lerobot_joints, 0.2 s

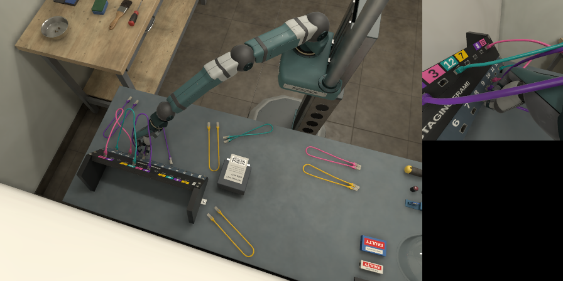R joints -46 79 34 22 57, 615 633 913, -14 58 -80, 99 7 -12, 0, tips 14 36 125, 16 58 126, 6 45 63. Torso joints 674. Base. Camera 148 936 2090, 16 -34 -93, -95 -30 -5
{"j1.pos": -46.3, "j2.pos": 78.8, "j3.pos": 34.0, "j4.pos": 22.4, "j5.pos": 56.6, "grip.pos": 0, "thumb_x.pos": 14.2, "thumb_y.pos": 36.4, "thumb_z.pos": 124.6, "index_x.pos": 15.6, "index_y.pos": 58.5, "index_z.pos": 125.8, "middle_x.pos": 6.3, "middle_y.pos": 45.3, "middle_z.pos": 62.9, "t1.pos": 674.2, "forward.pos": 0.0, "left.pos": 0.0, "turn_left.pos": 0.0}

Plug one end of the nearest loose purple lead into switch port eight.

{"j1.pos": -46.8, "j2.pos": 80.2, "j3.pos": 31.7, "j4.pos": 23.6, "j5.pos": 56.7, "grip.pos": 0, "thumb_x.pos": 17.0, "thumb_y.pos": 54.3, "thumb_z.pos": 118.6, "index_x.pos": 18.6, "index_y.pos": 40.7, "index_z.pos": 118.9, "middle_x.pos": 6.2, "middle_y.pos": 45.4, "middle_z.pos": 62.9, "t1.pos": 674.1, "forward.pos": 0.0, "left.pos": 0.0, "turn_left.pos": 0.0}
